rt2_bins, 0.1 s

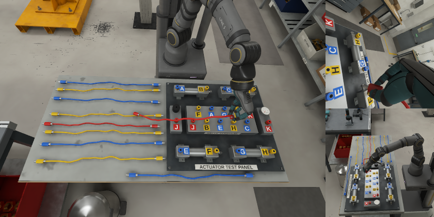R 537 167 993, 16 -20 -97, 87 49 4, 1, tips 13 30 104, 13 50 105, 6 38 53. Base. Camera 755 -112 1482, -44 5 -89, 0 100 5

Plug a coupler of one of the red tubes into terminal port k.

0 121 146 126 117 119 138 255 128 128 128 128 128 128 128 128 128 128 128 128
